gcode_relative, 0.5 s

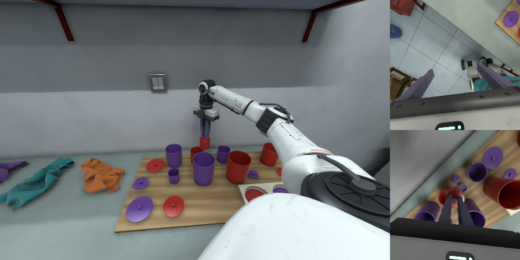R 488 -533 189, -1 0 -100, -100 4 1, 16. L 330 299 411, 0 0 -100, 0 -100 0, 128. Base. Head -47 31. Camera 131 -66 580, 58 -63 -51, -74 -68 0

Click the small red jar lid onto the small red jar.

T1 G91 G1 X28.4 Y28.7 Z-10.4 A0.0 B0.0 C0.0 S0.2
